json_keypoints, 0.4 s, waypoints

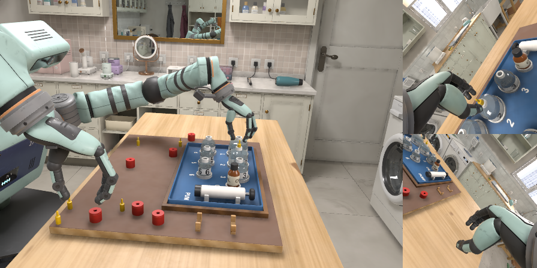R 524 -331 188, 0 0 -100, 97 26 0, 35, tips 13 16 104, 18 63 105, 3 63 105. L 711 171 115, 6 -1 -100, -98 18 -6, 21, tips 13 -19 104, 18 -53 106, 3 -53 104. Base. Camera 751 -708 425, -16 93 -33, 98 18 4
{"right": {"points": [524.0, -330.5, 308.4, 497.1, -337.7, 188.5, 550.3, -323.6, 188.3], "thumb": [12.6, 15.5, 104.4], "index": [17.7, 63.1, 105.1], "middle": [2.9, 63.4, 105.4]}, "left": {"points": [704.1, 172.2, 234.5, 690.8, 174.7, 113.6, 730.9, 167.3, 115.9], "thumb": [13.2, -19.3, 104.5], "index": [17.6, -52.8, 106.4], "middle": [3.2, -52.7, 104.4]}, "base": [0.0, 0.0, 0.000]}

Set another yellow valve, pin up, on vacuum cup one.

{"right": {"points": [523.8, -330.8, 308.4, 497.0, -338.0, 188.5, 550.2, -323.9, 188.3], "thumb": [12.7, 15.3, 104.4], "index": [17.6, 62.5, 105.1], "middle": [2.9, 63.4, 105.3]}, "left": {"points": [658.8, 199.2, 257.1, 643.8, 197.9, 136.4, 684.0, 200.4, 138.1], "thumb": [13.2, -22.3, 104.5], "index": [17.6, -55.8, 105.4], "middle": [3.3, -55.4, 105.2]}, "base": [0.2, 0.0, 0.000]}
